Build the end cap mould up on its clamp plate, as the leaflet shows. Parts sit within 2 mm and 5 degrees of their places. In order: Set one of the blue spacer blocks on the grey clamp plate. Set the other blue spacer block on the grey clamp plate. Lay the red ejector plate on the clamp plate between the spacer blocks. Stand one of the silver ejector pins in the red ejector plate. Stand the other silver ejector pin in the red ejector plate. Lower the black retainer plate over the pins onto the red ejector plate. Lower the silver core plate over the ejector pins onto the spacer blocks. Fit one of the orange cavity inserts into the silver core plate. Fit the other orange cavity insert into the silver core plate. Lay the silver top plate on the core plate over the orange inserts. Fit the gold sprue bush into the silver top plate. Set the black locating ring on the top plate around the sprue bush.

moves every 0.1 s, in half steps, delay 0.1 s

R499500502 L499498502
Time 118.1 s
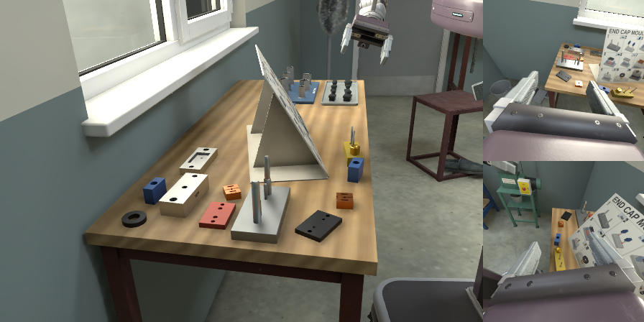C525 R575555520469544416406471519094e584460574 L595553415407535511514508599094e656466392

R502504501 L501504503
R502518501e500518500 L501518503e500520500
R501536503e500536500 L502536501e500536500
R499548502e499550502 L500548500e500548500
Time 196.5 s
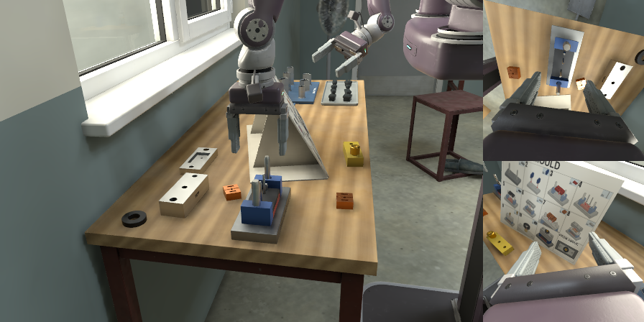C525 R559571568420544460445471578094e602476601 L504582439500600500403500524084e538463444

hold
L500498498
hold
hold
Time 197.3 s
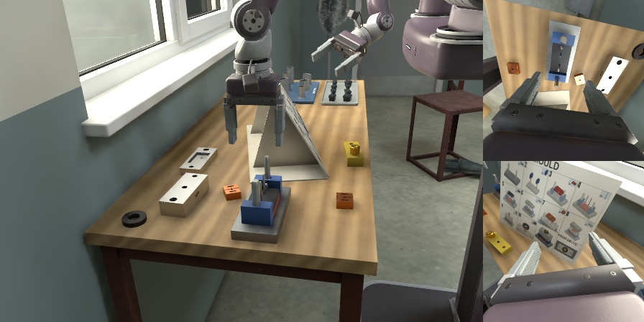C525 R558570570420544460445471578094e600476604 L502579443500600501403500525084e537462448

B540461499
B545457499
B547456499
B545458500
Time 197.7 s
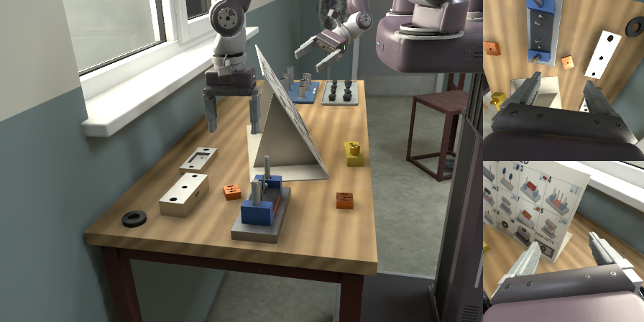C525 R545571590420544460445471578094e589476623 L489579463500600500403500525084e526462467

B540463500
L505498497 B533469500
B524477499
B513487500
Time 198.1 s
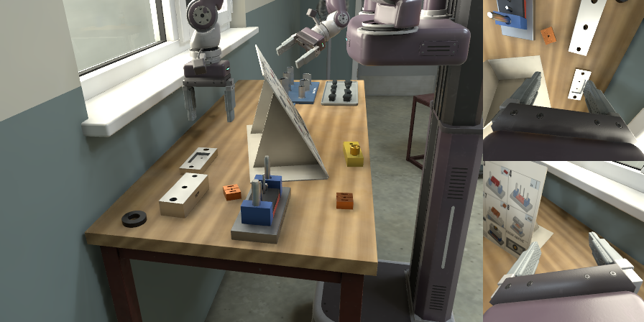C525 R533571610420544460445472578094e577476643 L476579484501600500403501525084e514462487

hold
hold
hold
hold
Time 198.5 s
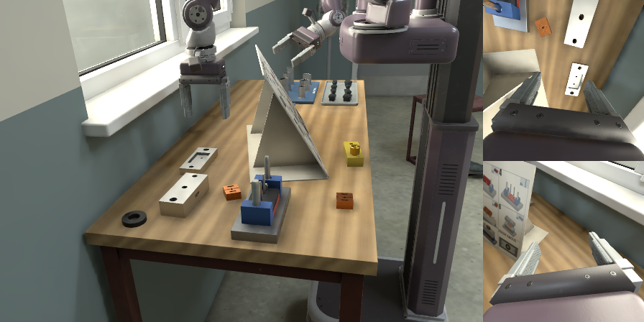C525 R531571614420544460445471578094e575476646 L475579488500600500403500525084e511462490

hold
hold
hold
hold
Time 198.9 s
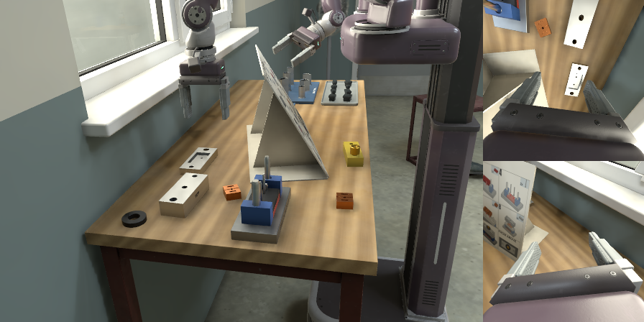C525 R531571614420544460445471578094e574476646 L474579487500600500403500525084e511462491

hold
hold
L496520512
L490544525
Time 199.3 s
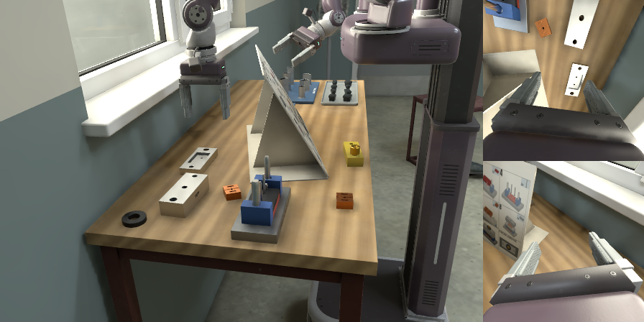C525 R531570613420544460445471578094e574476646 L475579487500600500403500525084e511462491

L484562536
L481568544
L480572552
L479570555502502500500
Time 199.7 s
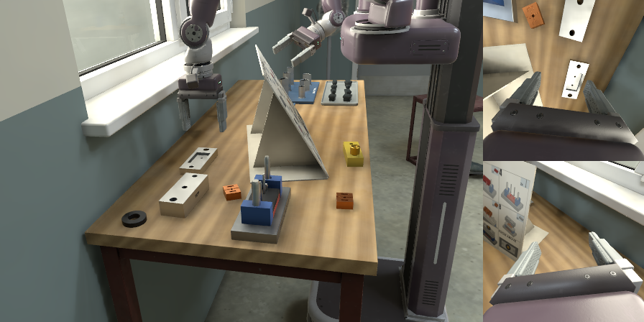C525 R531571614420544460445471578094e574476646 L471590494501600500403501525084e505472495

L479562553
L479554545500502502500
L480544535
L486534526
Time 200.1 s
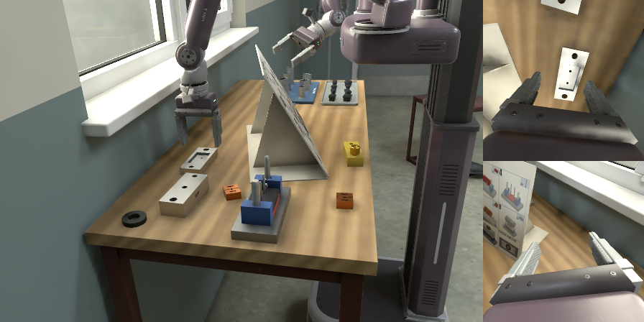C525 R531571614420544460445471578094e574476646 L467603504501600500404501526084e500485502

L492518515
hold
hold
hold
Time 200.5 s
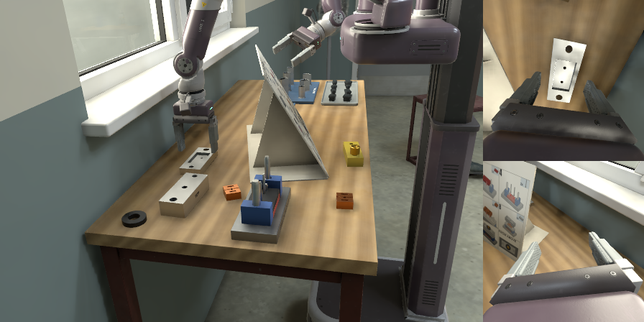C525 R531571614420544460445471578094e574476646 L464609508501600500404501527084e499490505

L502514498
L503530496
L505536497
L502530498
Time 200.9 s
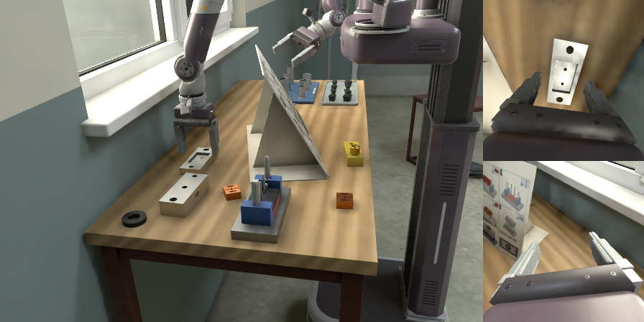C525 R531571614420544460445471578094e574476646 L465612508501600500404501527084e498493505

L502526500
L500522500
hold
L500504498
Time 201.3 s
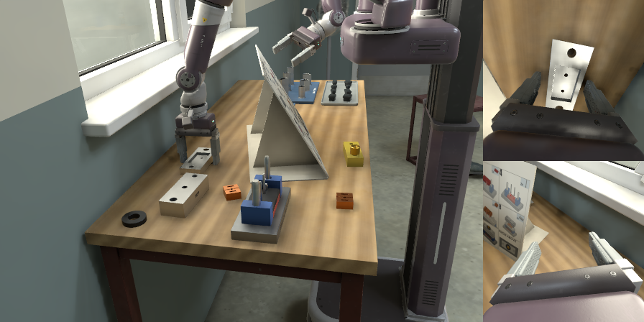C525 R531571614420544460445471578094e574476646 L465618508501600500404501527084e497499505

hold
L502498498502498500460
L502498498502498500460
L502498498500500500460
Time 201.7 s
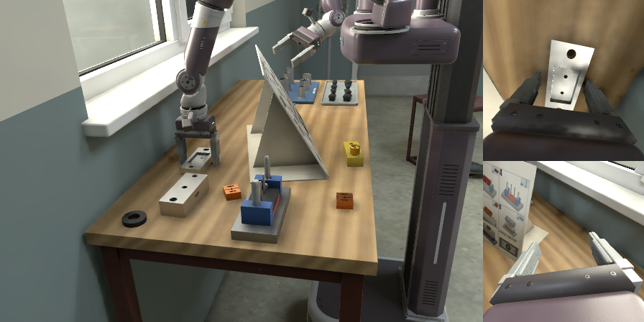C525 R531571614420544460445471578094e574476646 L465619508501600500404500527084e497499504

L502498498500500500460
L502498500500500500490
L502498500500500500490
L502494498500500500490
L502484498
L500470498
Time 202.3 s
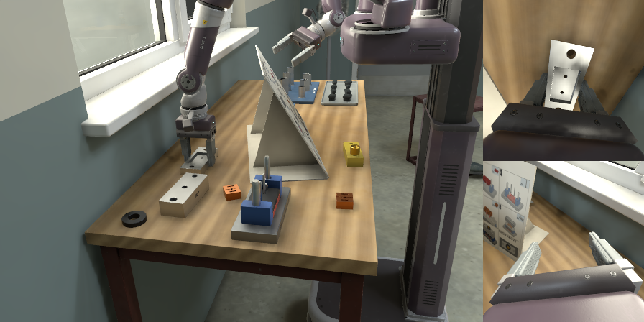C525 R531571614420544460445471578094e574476646 L465618508501600501403500526058e497499504

L500460500
L502458500
L502462500
L502472498
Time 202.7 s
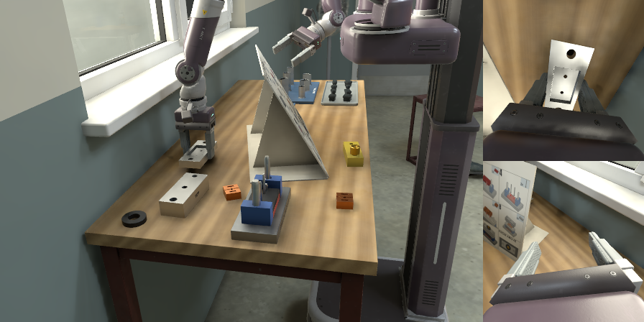C525 R531571614420544460445471578094e574476646 L465613508500600501403500526058e498493504

L500484498
hold
hold
hold
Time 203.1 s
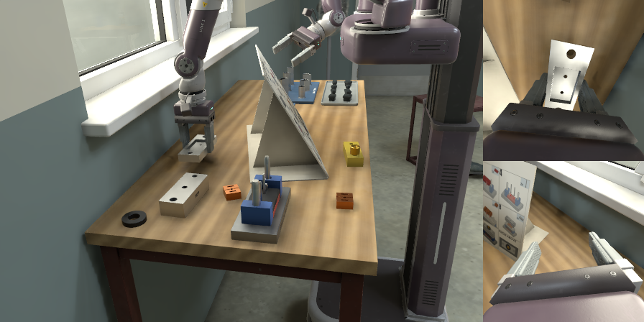C525 R531571614420544460445471578094e574476646 L465609508501600501403500526058e499490504

L507486479500484500500
L513474455500468502500
L517464440500454502500
L518460436498444500500
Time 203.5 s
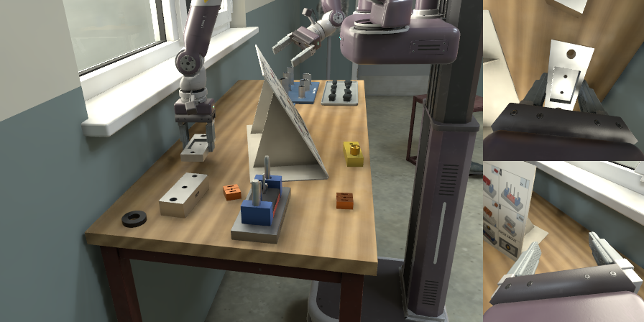C525 R531571614420544460445471578094e574476646 L465606504500600501401500515058e499487501

L514458439498440498500
L511458441500438500500
L509458445500436500500
L508460447498436500500
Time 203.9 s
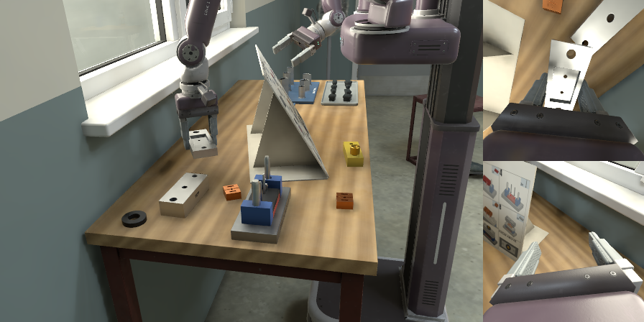C525 R531571614420544460445471578094e574476646 L469598490499600500405499468058e502480493

L510460449498436498500
L510460451500436500500
L509462453500438500500
L511464455500438500500
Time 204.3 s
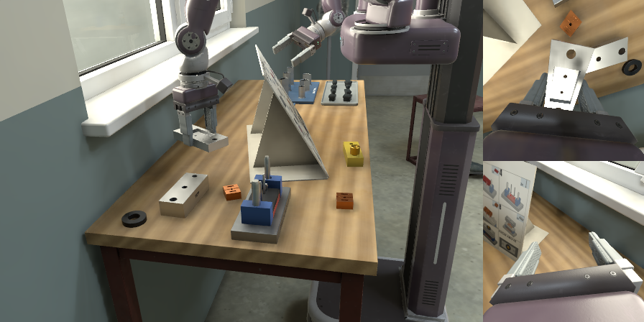C525 R531571614420544460445471578094e574476646 L470590479500600500430500429058e505473486

L511466455500438500500
L513466454500438500500
L517470454500436498500
L519472454500436500500
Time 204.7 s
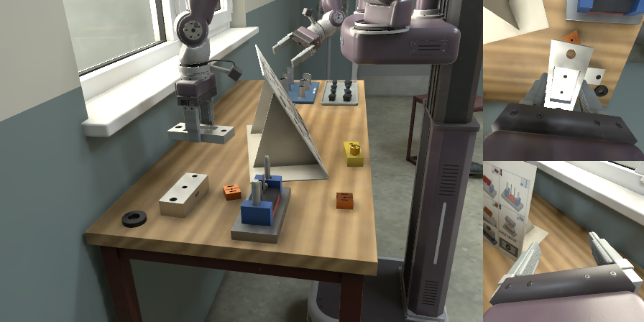C525 R531571614420544460445471578094e574476646 L473584470500600500468500405058e509468480

L526476453500438500500
L529480454500438500500
L533486455500438500500
L535490455500438500500
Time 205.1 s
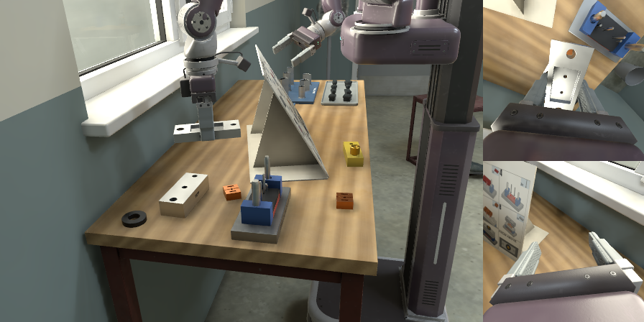C525 R531571613420544460445471578094e574476646 L478580460500600500514500401058e513465474

L537492455500438500500
L539494456500436500500
L544496454498436500500
L548500455498438500500
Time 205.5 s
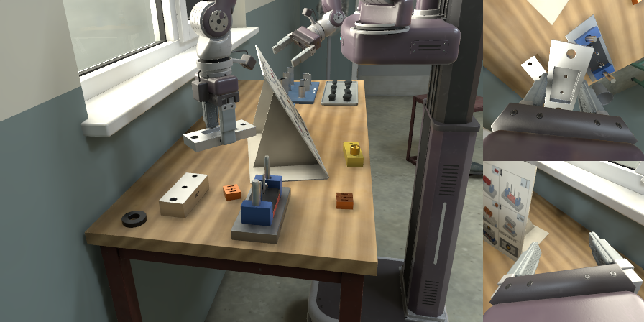C525 R531571613420544460445471578094e574476646 L484579452500600501552500414058e518462468

L552508455500438500500
L553514458500440500500
L554520466500444500500
L553524474500452500500
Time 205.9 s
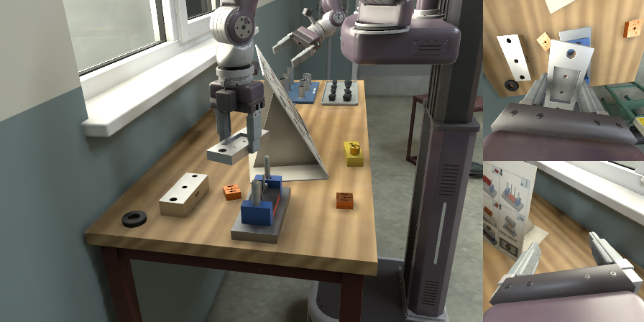C525 R531570613420544460445471578094e574476646 L496582442500600500587500450058e522462461

L545526483498460500500
L538524490498470500500
L523514497500484500500
hold
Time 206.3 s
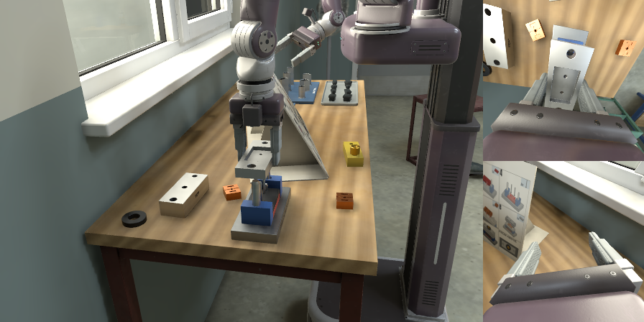C525 R531570613420544460445471578094e574476646 L504588439500600500597500475058e524465456

hold
L502494502500500500500
hold
L502496500
L504500501
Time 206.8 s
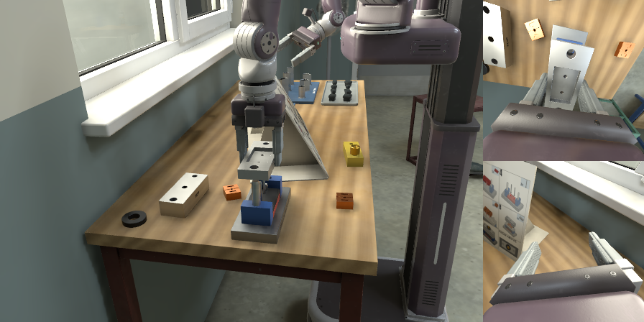C525 R531571613420544460445471578094e574476646 L504588439500600500597500476058e525465455

L504504501
L504508501
L502510500
L502510500
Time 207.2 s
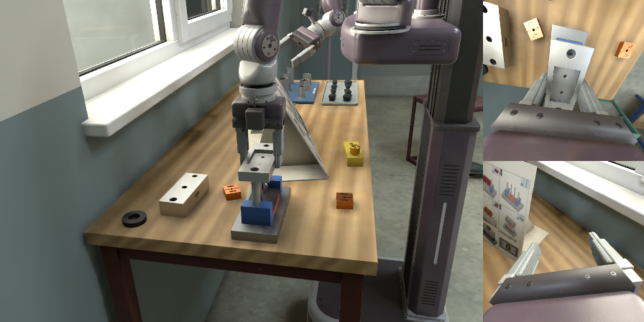C525 R531570613420544460445471578094e574476646 L504589439500600500597500476058e524467455

L502508502
hold
L502500500
hold
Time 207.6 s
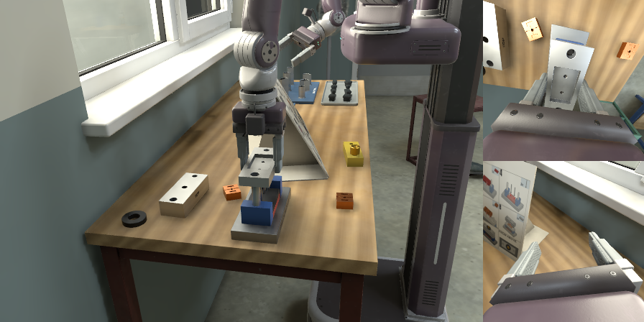C525 R531571613420544460445471578094e574476646 L504592439500600500597500476058e523469454

hold
L502504500
L502514500
L502518500
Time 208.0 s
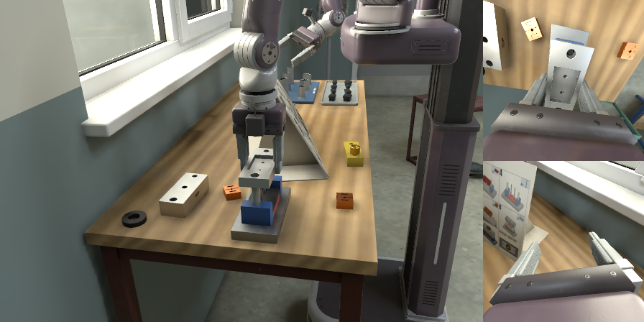C525 R531571613420544460445471578094e574476646 L504592439500600500597500476058e523469454

L502514500
L502512500
L502514500
L502522500
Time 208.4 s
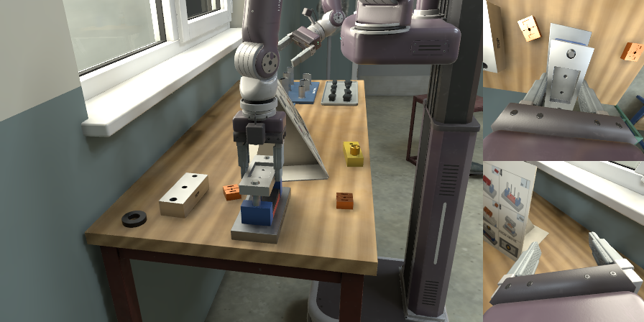C525 R531571613420544460445471578094e574476646 L504597439500600500597500476058e522473453

L502526500
L502522500
L502514500
L502506500
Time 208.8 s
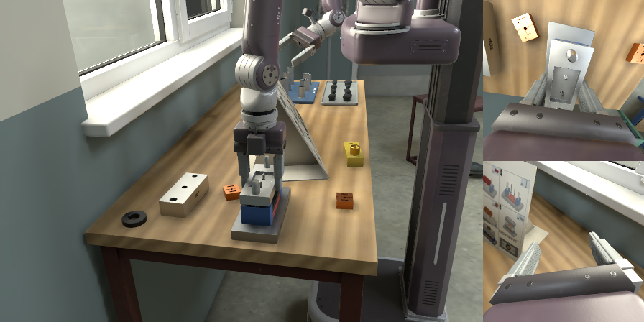C525 R531571613420544460445471578094e574476646 L504601439500600500597500476058e520478451

hold
L502498500500500500500
hold
hold
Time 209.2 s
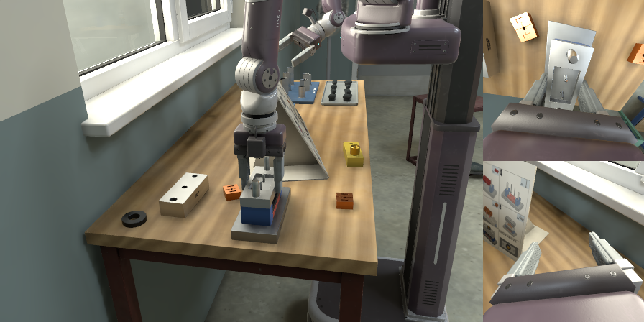C525 R531571614420544460445471578094e574476646 L504603439500600500597500476058e520478451

L502500500500500500514
hold
hold
hold
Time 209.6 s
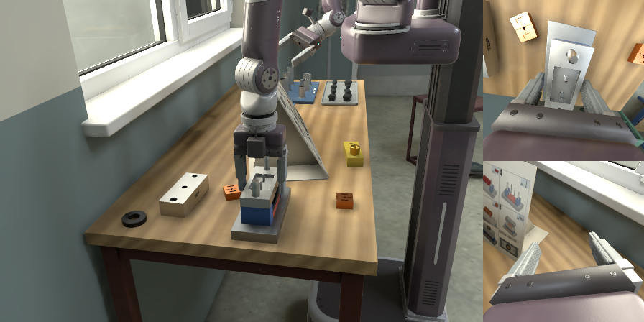C525 R531571613420544460445471578094e574476646 L504603439500600500597500476072e520479451

L502496500
L504480501
L504460501
L502446500
L502442502
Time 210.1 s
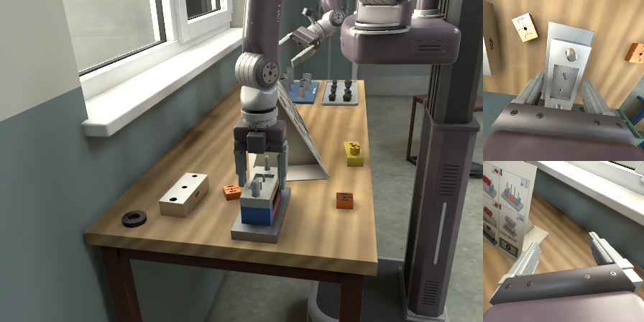C525 R531571613420544460445471578094e574476646 L504599439500600500597500476072e521475452

L491442503500506500500
L481448505500516498494
L458466512500530498500
L438486521502544500500
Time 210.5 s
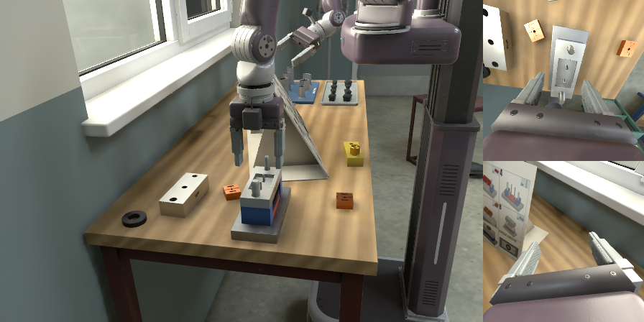C525 R531570613420544460445471578094e574476646 L503588439501600500596499471070e524466456

L434510532502552500500
L439526539502556500500
L453538543500558500500
L463542545500558500500
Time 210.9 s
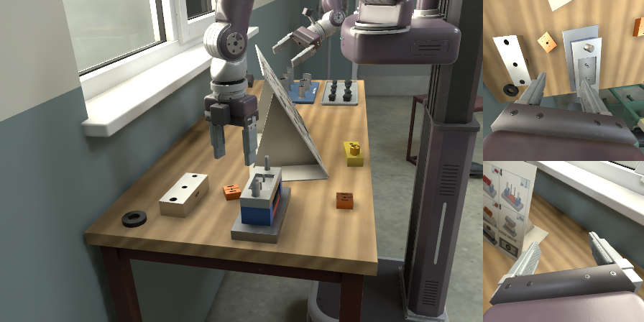C525 R531571613420544460445471578094e574476646 L490589445501600500580499440066e517470461

L476548547500558502500
L486552548502556502500
L501552545500550502500
L516550539500544502500
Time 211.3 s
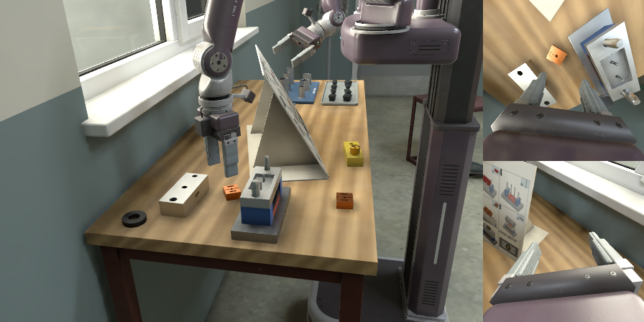C525 R531571614420544460445471578094e574476646 L484599454501600500549499413066e510478467

L523542532500532502500
L522532526502524502500
L514518514
L505506505500504500500
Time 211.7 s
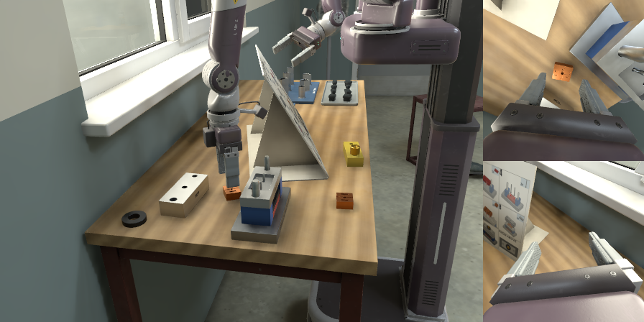C525 R531571614420544460445471578094e574476646 L487608462500600500525500403066e507484469

hold
hold
L504512501
L504528501500500502500
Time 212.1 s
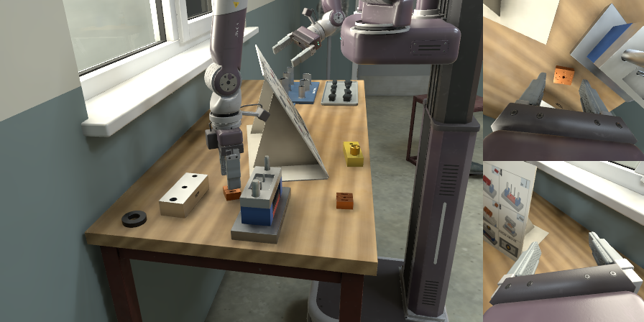C525 R531571614420544460445471578094e574476646 L487609462501600500524500403066e507485470

L504532501
L502526500
L500514498
hold
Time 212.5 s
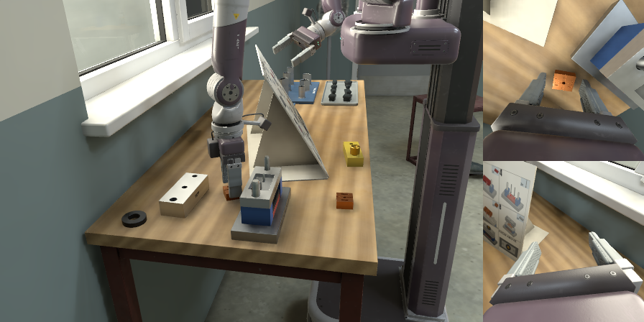C525 R531571613420544460445471578094e574476646 L488615462500600500524500403066e505490469

L502498500
hold
L502498500500498500460
L502498500500498500460
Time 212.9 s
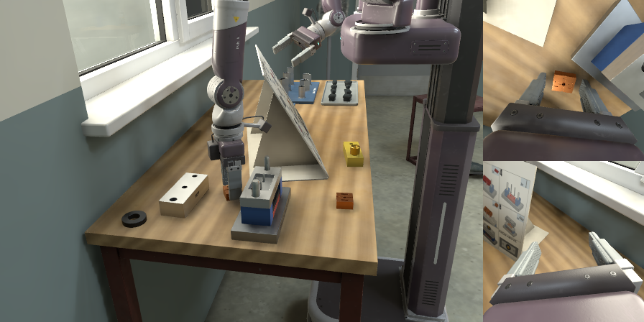C525 R531571614420544460445471578094e574476646 L488616462500600500524500403066e505491469

L502498500502500500460
L502498500502502500461
L502498498500500502500
hold
